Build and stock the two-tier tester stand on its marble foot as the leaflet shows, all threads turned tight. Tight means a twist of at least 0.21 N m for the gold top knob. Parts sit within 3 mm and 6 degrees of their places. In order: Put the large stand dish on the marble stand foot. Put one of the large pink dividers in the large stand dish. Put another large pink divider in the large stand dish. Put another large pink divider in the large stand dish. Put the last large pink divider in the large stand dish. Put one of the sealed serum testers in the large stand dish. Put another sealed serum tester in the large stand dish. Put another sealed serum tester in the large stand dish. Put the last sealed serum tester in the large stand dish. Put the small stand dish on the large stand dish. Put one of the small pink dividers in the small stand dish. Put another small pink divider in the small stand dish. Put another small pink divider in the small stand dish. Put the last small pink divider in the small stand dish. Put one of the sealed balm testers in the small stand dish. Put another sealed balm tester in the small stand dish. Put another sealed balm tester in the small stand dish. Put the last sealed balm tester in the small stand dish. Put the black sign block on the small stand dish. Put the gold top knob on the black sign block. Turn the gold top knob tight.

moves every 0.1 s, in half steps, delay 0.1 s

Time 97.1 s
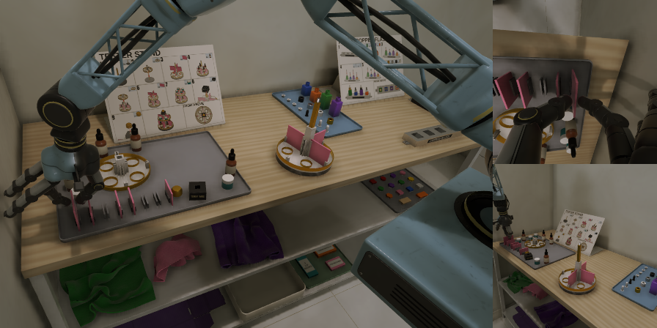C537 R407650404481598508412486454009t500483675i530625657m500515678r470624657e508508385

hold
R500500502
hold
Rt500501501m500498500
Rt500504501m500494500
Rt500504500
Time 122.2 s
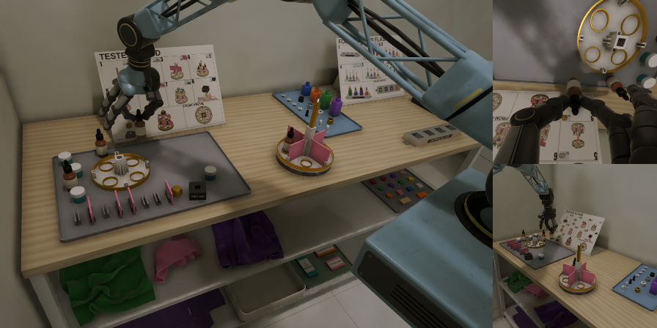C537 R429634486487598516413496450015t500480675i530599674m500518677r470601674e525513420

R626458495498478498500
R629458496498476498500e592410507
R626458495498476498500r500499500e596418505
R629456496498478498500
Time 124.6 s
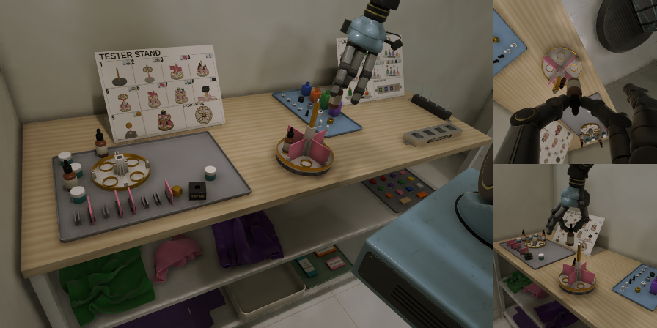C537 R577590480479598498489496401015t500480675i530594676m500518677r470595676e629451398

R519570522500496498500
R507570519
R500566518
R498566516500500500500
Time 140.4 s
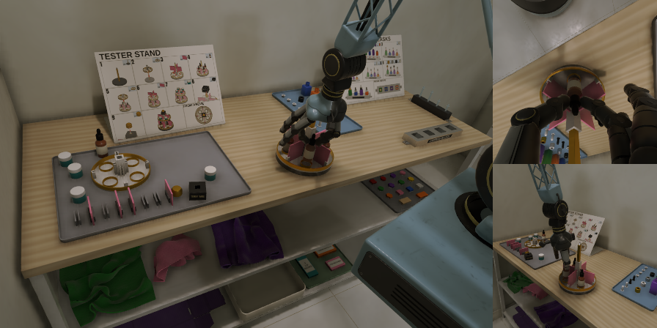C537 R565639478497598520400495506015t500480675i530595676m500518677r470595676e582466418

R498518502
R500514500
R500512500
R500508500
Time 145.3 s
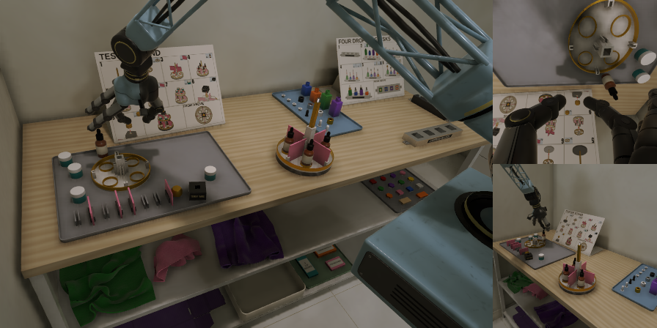C537 R425631474483592535408498462031t500472676i530624657m500526678r470625656e517501395

R381506498507488505500
R399510498505490505500
R431518499503492504500
R466524501
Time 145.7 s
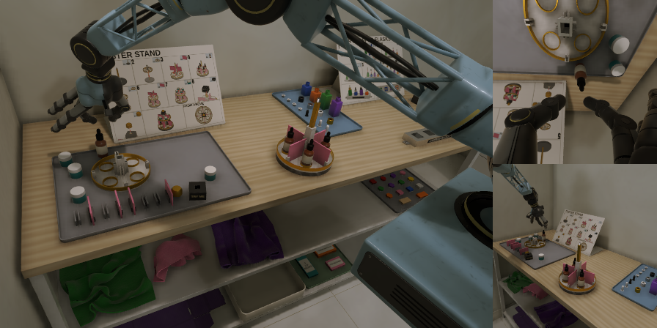C537 R401633474479591536411498455031t500472676i530625657m500526678r470625656e508519396

R490520501
hold
hold
R502500502
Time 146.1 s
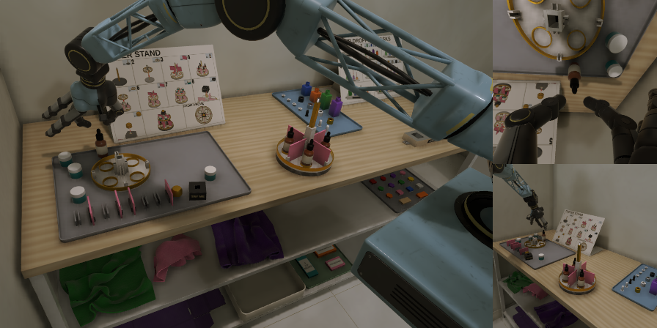C537 R399636474478591537411497454031t500472676i530625657m500526678r470625656e505525397

hold
hold
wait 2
R500516500
R498532500
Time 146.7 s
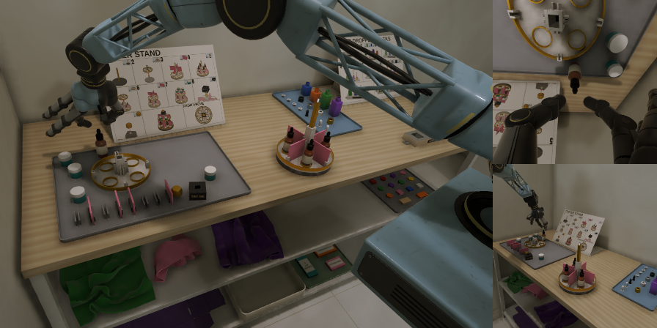C537 R399636474478590537411497454031t500472676i530625657m500526678r470625656e505525397

R498546502
R500546502500498502500
R502538500
R502528500
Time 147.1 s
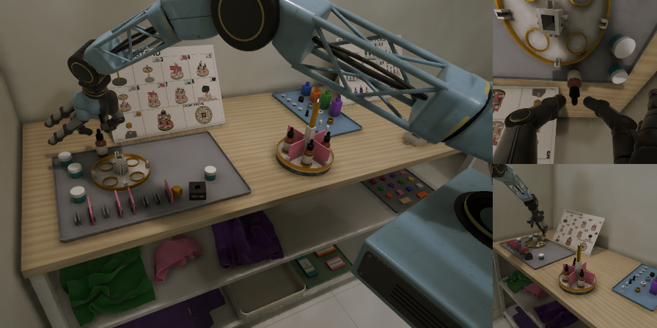C537 R398645474478590536412497453031t500472676i530625657m500526678r470625656e504530398

R500516500
hold
hold
hold
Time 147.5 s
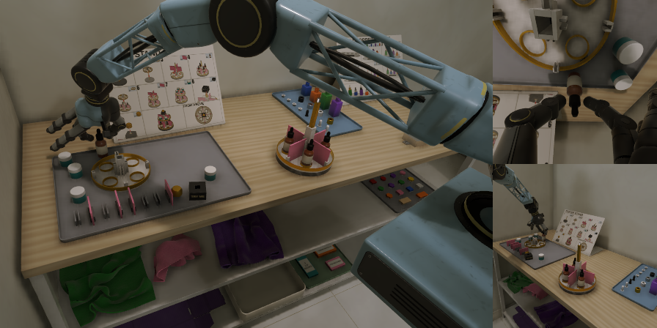C537 R399649474477590536412497453031t500472676i530625657m500526678r470625656e504532398

Rt500501500m500499500
Rt500505500m500496500
Rt500508500m500492500
Rt500510500m500490500
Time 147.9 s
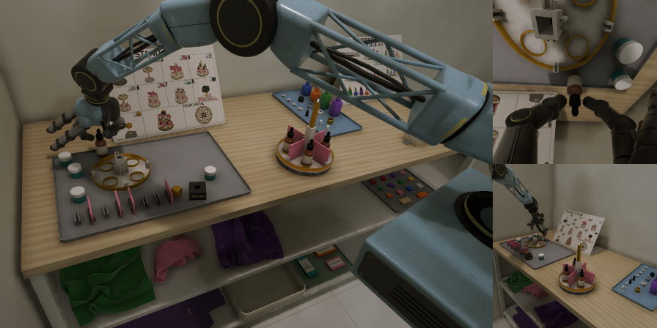C537 R399648474477590536412496453026t500474676i530625657m500524678r470625656e504532398

Rt500504499i500499501m500494498r500498502
Rt500509496i500494505m500485494r500494505
Rt500516493i500493506m500475488r500493506
Rt500517493i500492506m500474488r500493506
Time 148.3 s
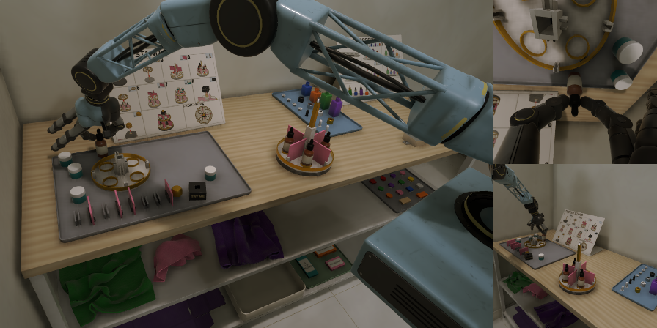C537 R399649474477590536412496453017t500479675i530621660m500519677r470622660e504532398

Rt500517493i500492506m500473488r500492506
Rt500517493i500492506r500492506
Ri500492505m500474488r500492506
Ri500492505r500492505
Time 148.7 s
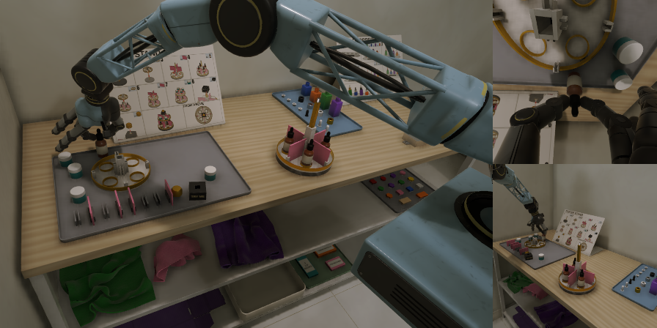C537 R399649474477590536412496453015t500479675i530612667m500518677r470613667e504532398

Ri500492505r500493504
R500496500i500492505r500497502
R500480500i500492505r500495503
R504462499500502500500i500493504
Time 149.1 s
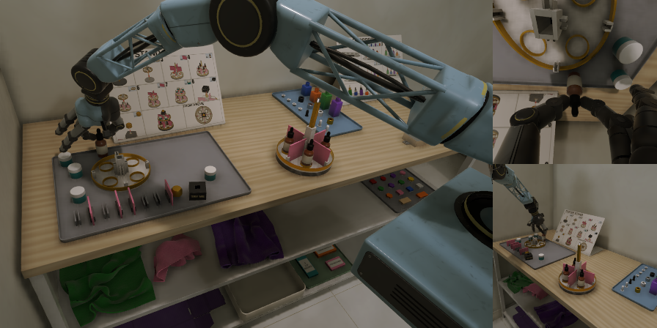C537 R398648474477590536412497453015t500479675i530602673m500518677r470606671e504532398

R519440503500512500500r500497501
R539434507500526500500i500498501r500498501
R571446514500546500500
R598472519500562498500i500499500r500496502
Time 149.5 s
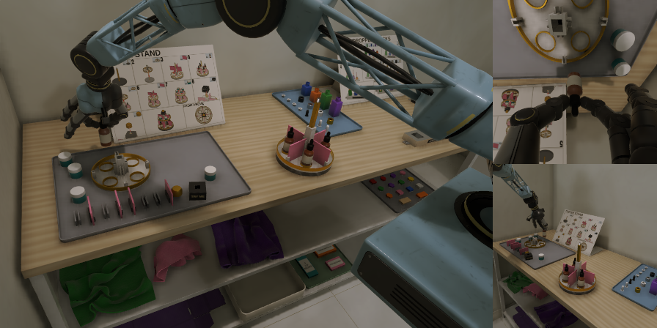C537 R404636475481590539407496465015t500479675i530597676m500518677r470601674e505523396

R610486525500572498500r500498501e494474454
R611488527500574498500
R610486525500574498500i500498500r500498500
R611488527500572498500
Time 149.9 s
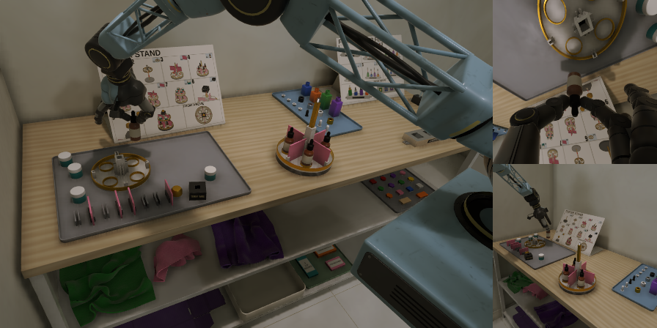C537 R427633480502590543401495514015t500479675i530596676m500518677r470599675e505516387

R611490527499572496500
R611488527499574496500r500497501
R613488529500574498500
R615488528500572498500
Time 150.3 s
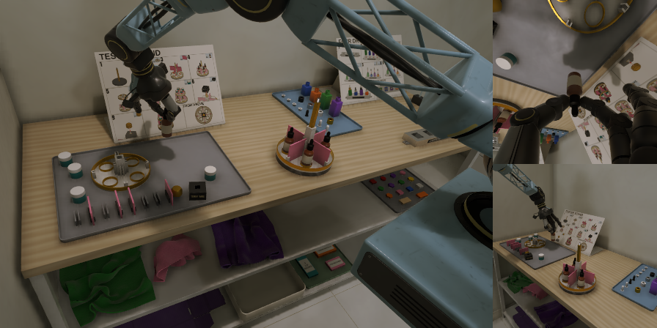C537 R450630485523590536422496562015t500479675i530594676m500518677r470596675e506514387

R613488529500572498500
R613488529500574498500
R613488531498574498500
R615488530498574498500
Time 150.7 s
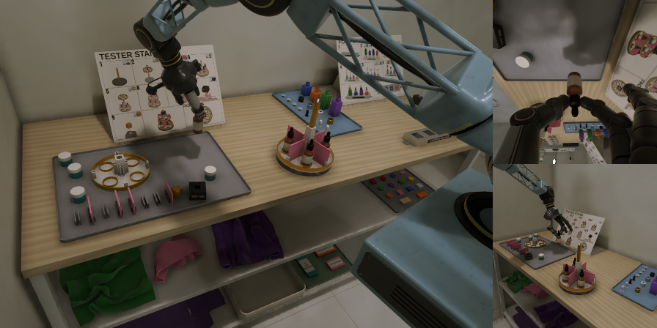C537 R474628491538590520463495593015t500480675i530594676m500518677r470594676e509513392

R615488530498572498500e523502549
R615488530500572498500
R613486531500572498500
R617488530498572500500
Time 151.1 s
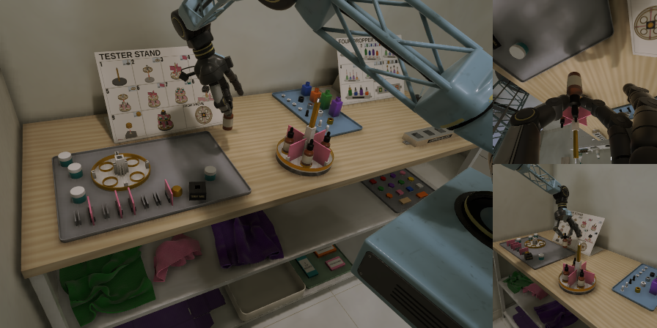C537 R498625496543590498514495599015t500480675i530594676m500518677r470594676e514512402

R617488530498572500500
R617486530500572500500
R615486530500572498500
R617488528498572500500
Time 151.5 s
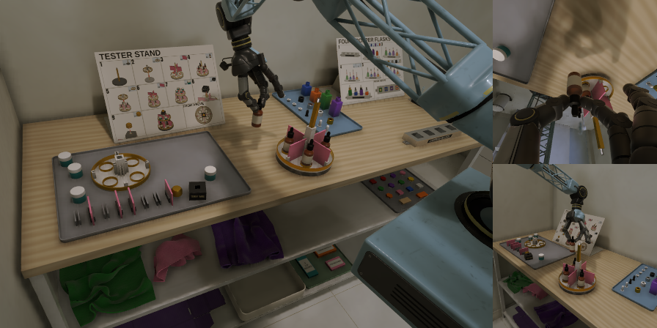C537 R522622501536591477562495578015t500480675i530594676m500518677r470594676e523510415

R617488528498572500500e555498559
R619486530500572500500e556496555
R617488528500570500500
R613494527500568500500
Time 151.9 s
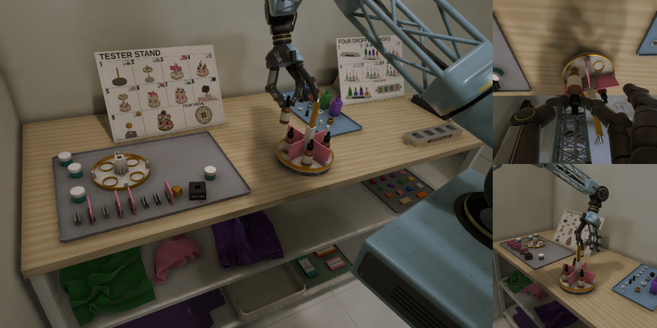C537 R546620507519590462593496536015t500480675i530594676m500518677r470594676e534509427

R598522523498558500500
R575552516498546500500
R546572510500528500500
R523572505500514500500
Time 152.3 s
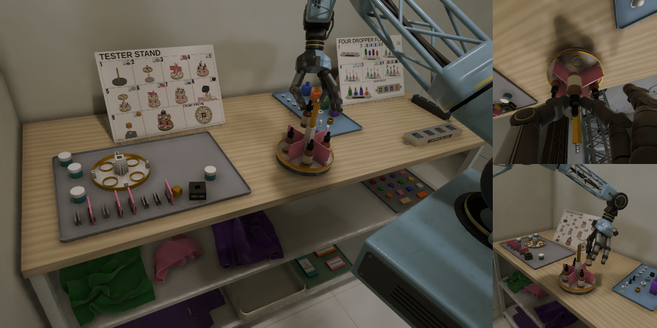C537 R565627511503590457600496498015t500480675i530594676m500518677r470594676e546511438

R506556501e494534513
R502540500
R502520500
R502506500502500500500
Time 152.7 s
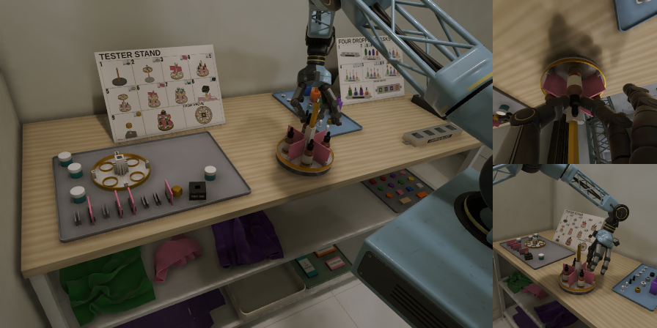C537 R566638511501590456600496495015t500480675i530594676m500518677r470594676e546518442

R500498500
hold
hold
hold
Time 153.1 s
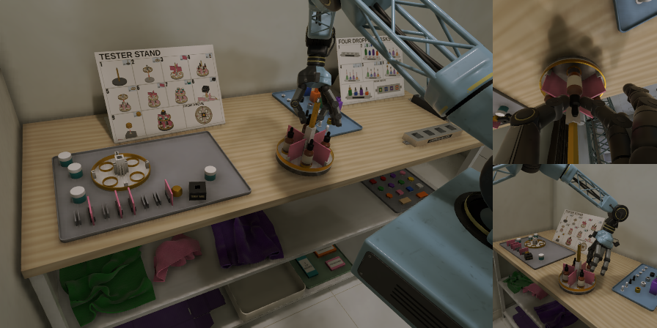C537 R567638511501590457600496495015t500480675i530594676m500518677r470594676e546518442

hold
R498510498
R497520496500498500500
R497522496
R500518498
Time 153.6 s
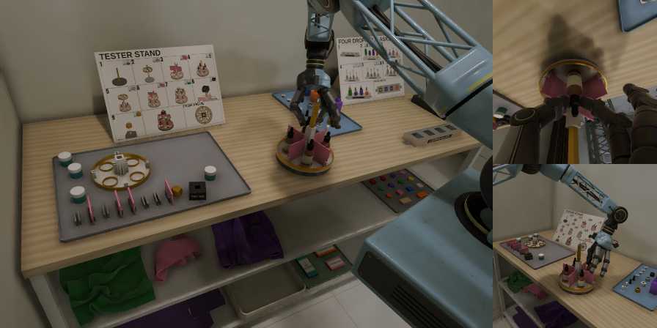C537 R566641511502590457600496495015t500480675i530594676m500518677r470594676e546519442

R502516500
R500514500
hold
hold
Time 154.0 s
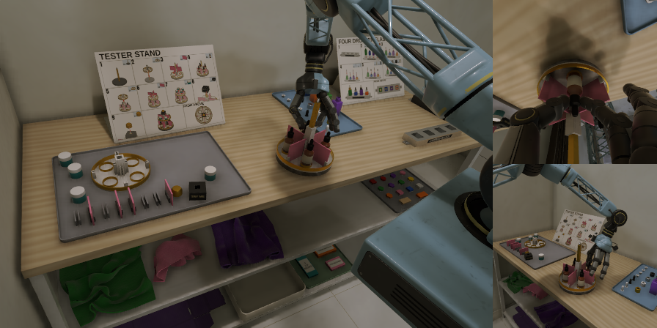C537 R566644511502590457600496495015t500480675i530594676m500518677r470594676e546521443

hold
R502500500
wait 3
Rt500509497m500486495
R500500500t500499500m500499500
Rm500501500
hold
Rt500499500
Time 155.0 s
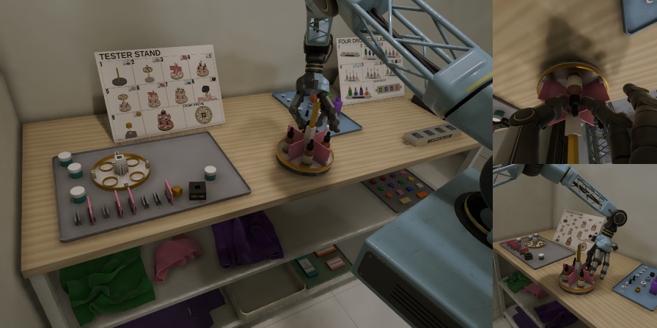C537 R566644510502590457600496495020t500477675i530594676m500520677r470594676e546521443

Ri500502499m500501500r500502499
Rt500496500i500504498m500504500r500504498
Rt500495500m500505500
Rt500497500i500506498m500503500r500506497
Rt500498500i500516492m500502500r500513493
Ri500519489r500516491
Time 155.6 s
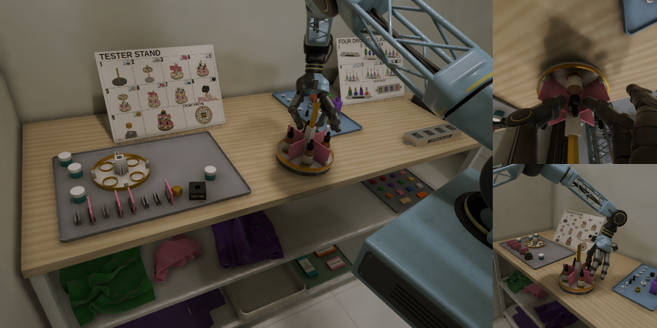C537 R566644510502590457600496495028t500473675i530600673m500524677r470600673e546521443

Rt500499500i500516489r500515490
Ri500512490r500513491
Ri500508493m500501501r500510492
Ri500506495r500507495
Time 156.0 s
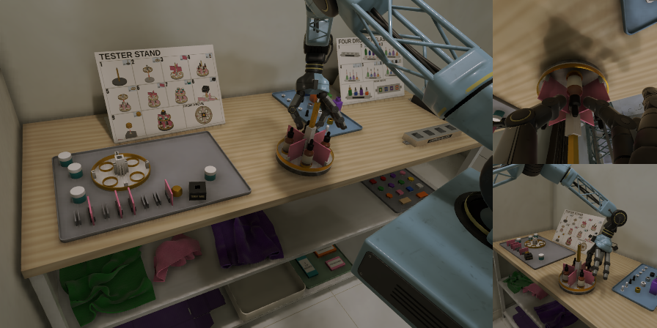C537 R566644510502590457600496495029t500473675i530620661m500525677r470619662e546521443

R500490500t500498500m500502500r500504496
R500474500r500502498
R493458507r500501499
R482450517m500501500
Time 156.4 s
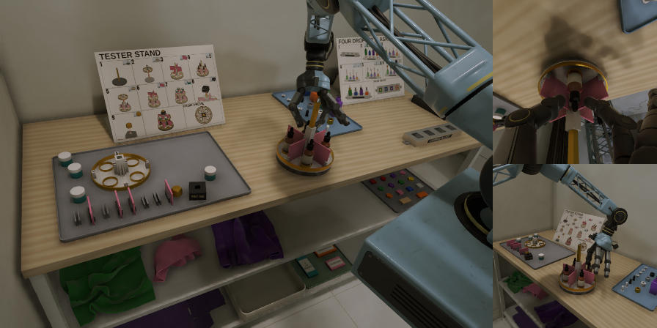C537 R566640511502590457600496495032t500471675i530624657m500527678r470624657e546520443

R456448532
R425454543502498500500
R396472524506494499500e470512484
R383492484508490501500e445498455
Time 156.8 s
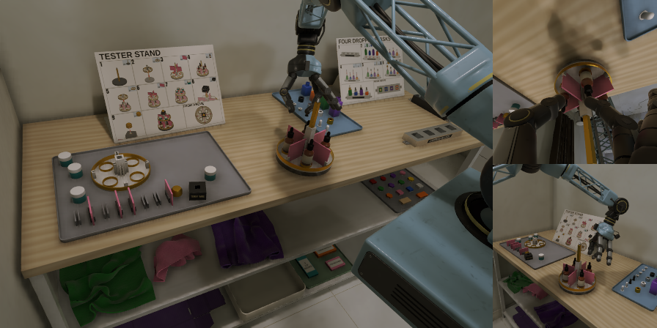C537 R555630518502591458600496496033t500471675i530625657m500527678r470625657e546518442

R378504450510488501500e432482435
R380506438512488502500e431476427
R383508440512488502500e437478426
R383510440512488500500
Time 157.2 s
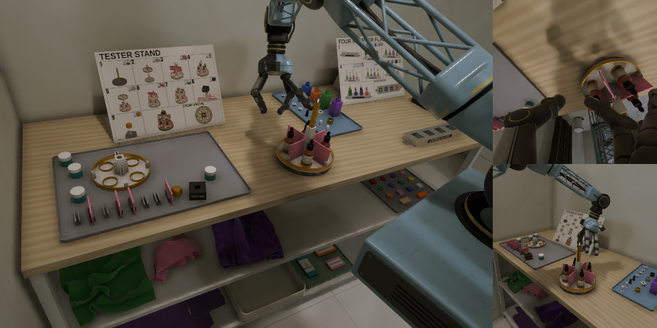C537 R530631509505594466600496504033t500471675i530624657m500527678r470625657e533516430

R381510440510486501500
R378508438510486503500
R380510438510486503500
R382508438512488502500e450500428
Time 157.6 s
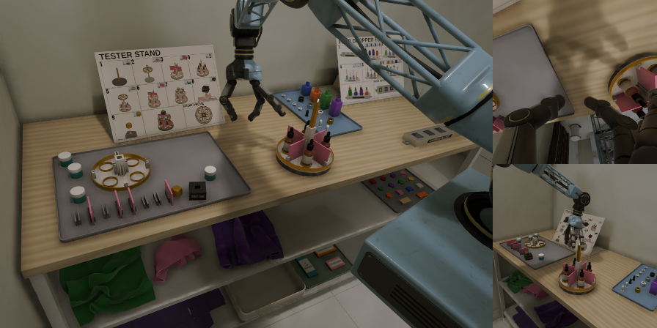C537 R504633496507596473599496514033t500471675i530624657m500527678r470625657e522513416

R382510438512488502500
R382510438512488502500
R383510440510488503500
R383508442511486505500
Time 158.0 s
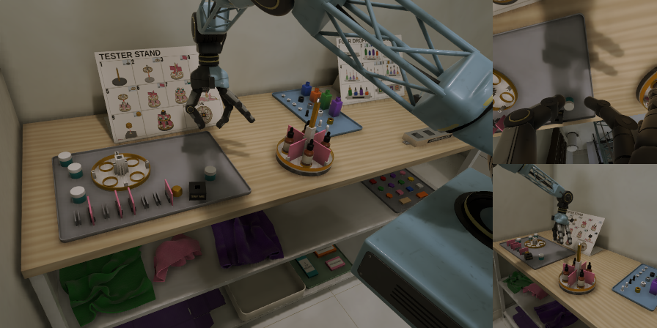C537 R480635484508598482597496522033t500471675i530624657m500527678r470625657e512514402

R381510440511486505500e463522440
R380510438511488505500e463528440
R382510438511488505500
R385508439511488505500
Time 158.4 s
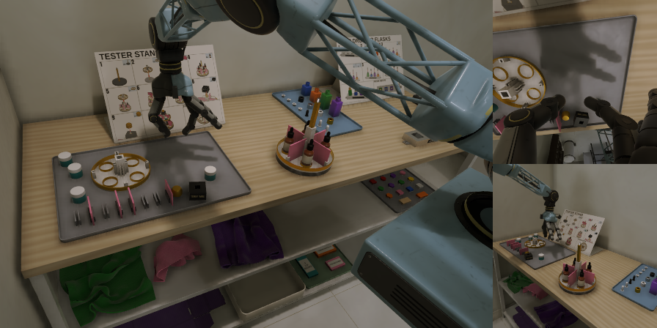C537 R454637471508599490595496531033t500471675i530624657m500527678r470625657e505519390

R385508441511488505500
R383512440511486507500
R393514444511488507500
R413516454509490505500e478544471
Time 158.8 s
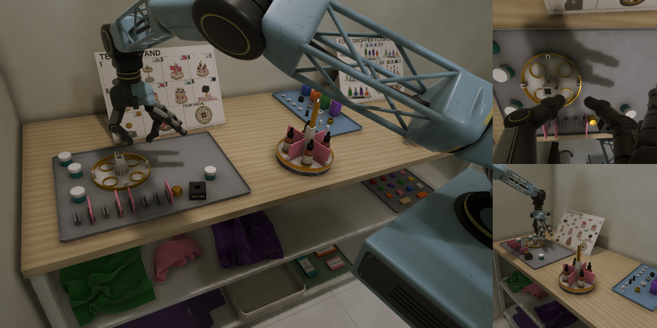C537 R430640459505600499592496540033t500471675i530624657m500527678r470624657e499526381

R439522470505494503500e485542482
R470526486503496504500
R492520497
R502508500
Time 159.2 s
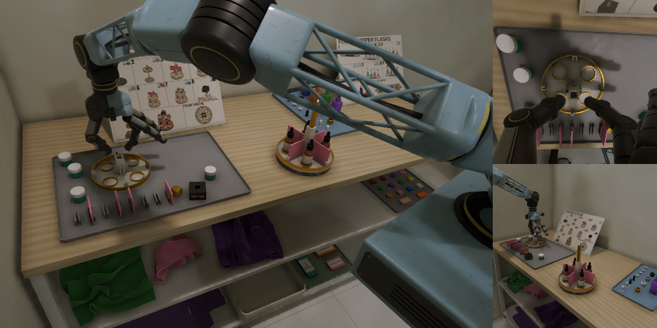C537 R419644454504600503590495544033t500471675i530624657m500527678r470624657e495535377

hold
hold
R500500500
hold
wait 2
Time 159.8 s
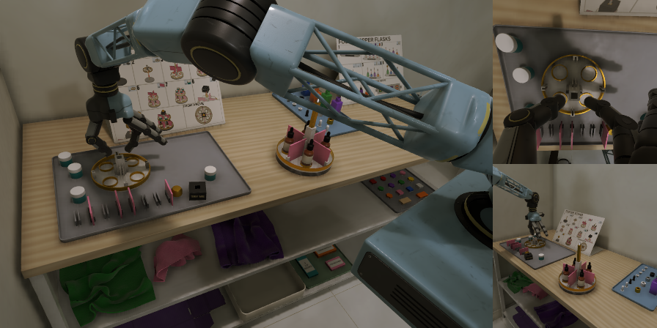C537 R419645454503600503590496544033t500471675i530624657m500527678r470624657e495535377

R502510502
R500520502
R500528502
R500528500500500502500
R502524498
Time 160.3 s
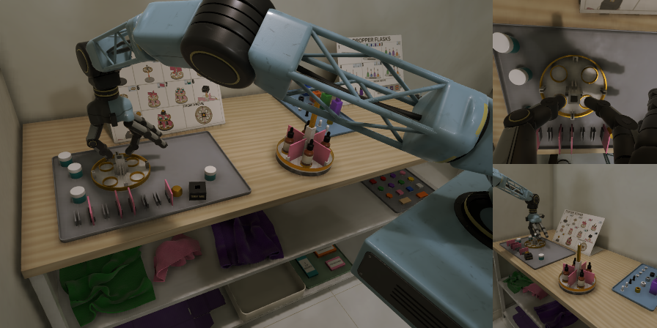C537 R419648454503600503590496544033t500471675i530624657m500527678r470624657e495537378

R502516498
R500508500
hold
hold
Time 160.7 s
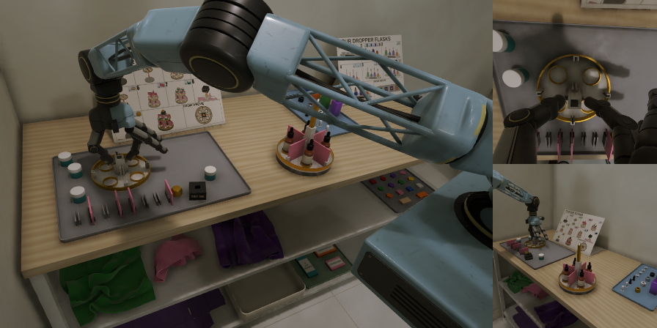C537 R419652454502600503590497544033t500471675i530624657m500527678r470624657e494539378

hold
Rt500502500m500497500
Rt500506500m500494500
Rt500509500m500491500
hold
Rt500506498i500498502m500489496r500498502
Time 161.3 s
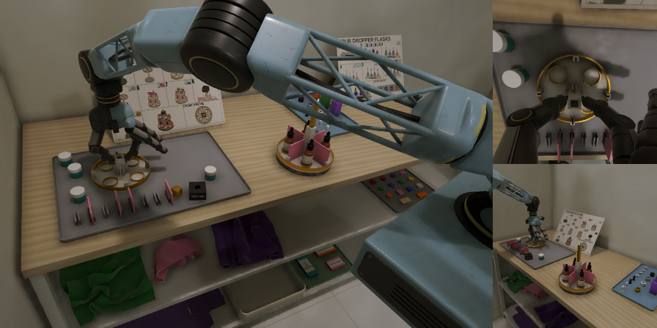C537 R419652454502600503590497544024t500475675i530624657m500522678r470624657e494539378

Rt500516493i500494505m500474488r500493506
Rt500526487i500493506m500460477r500493506
Rt500528486i500492506m500459476r500492506
Rt500528487i500492506m500458476r500492506
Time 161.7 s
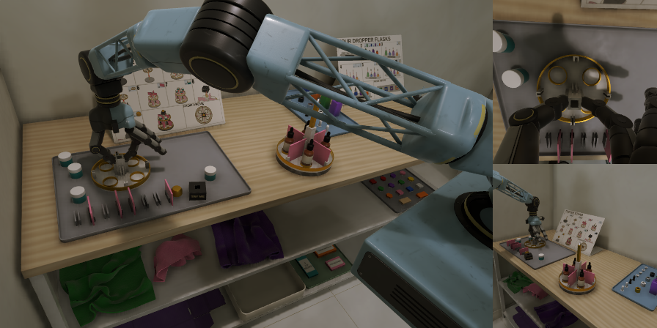C537 R419653454502600503590497544018t500478675i530620661m500519677r470619661e494539378

Ri500492506r500492506
Ri500492505r500492505
Ri500492505r500492505
Ri500492505r500492505
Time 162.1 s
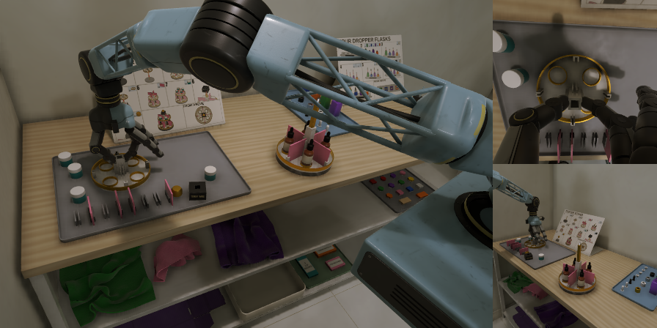C537 R419652454502600503590497544017t500479674i530610668m500519677r470610668e494539378

Ri500492505r500492505
Ri500492504r500493504
hold
Ri500495502
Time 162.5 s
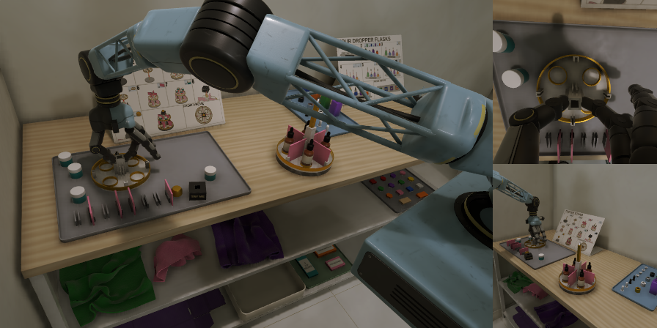C537 R419652454502600503590497544017t500479674i530601674m500519677r470601674e494539378

hold
Ri500497501r500498501
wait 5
R500494500
R500480500
R502460500
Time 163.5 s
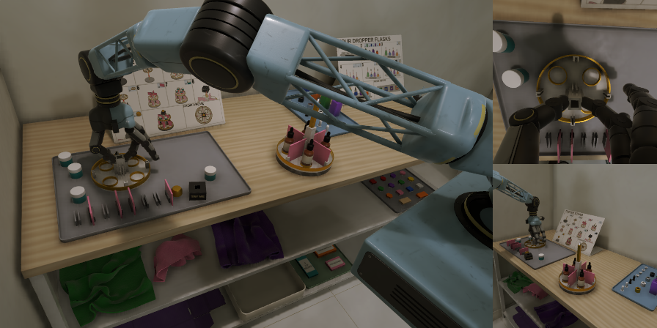C537 R419652454502600503590497544017t500479674i530594676m500519677r470597676e494539378

R502428502
R510400503
R544400512500498498500
R584418523500496498500e528408480
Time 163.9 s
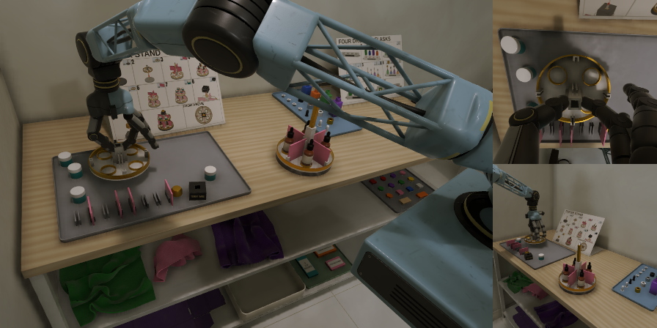C537 R420639454502600503590497544017t500479674i530594676m500519677r470597676e496530376

R610438533500494500500e534404483
R620448536500494500500e537410489
R624452535500494498500
R624454533499494496500
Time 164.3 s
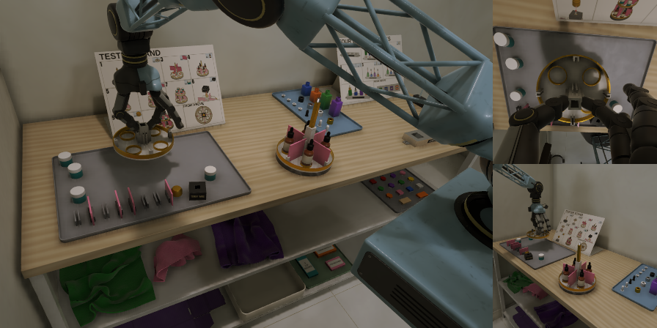C537 R440625460501600503588497547017t500479674i530594676m500519677r470597676e503510373

R624454535499494496500
R626454537500494498500
R626454537500494498500
R624454535500494498500
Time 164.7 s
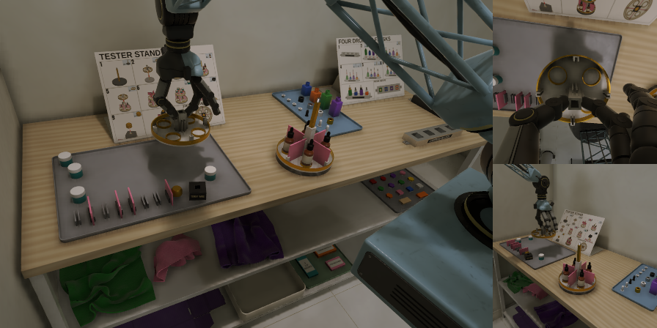C537 R466616467502600503586497551017t500479674i530594676m500519677r470597676e514493374

R622454536500494498500e550446513
R624454537500494498500e550450513
R624454535500494498500
R624454537500494498500
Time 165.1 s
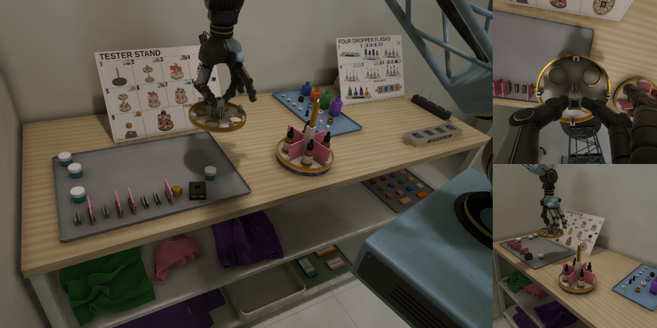C537 R492606474501600503584497555017t500479674i530594676m500519677r470597676e525480377

R624454535499494496500
R622454536499494496500
R622454536500494498500
R624454535500494498500
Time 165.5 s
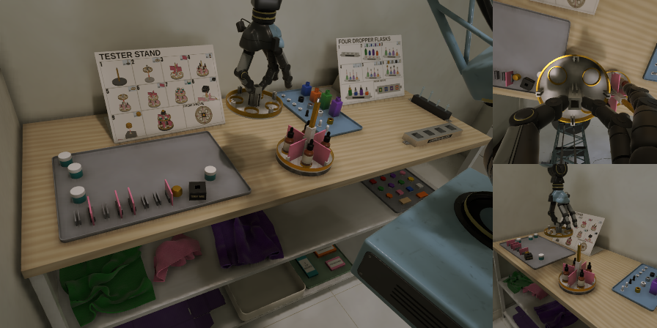C537 R518597481502600503581496558017t500479674i530594676m500519677r470597676e538470381

R624456535500494498500e553470519
R622454536500494498500e551474519
R620456536500494498500e551476521
R618464534500494498500e550480523
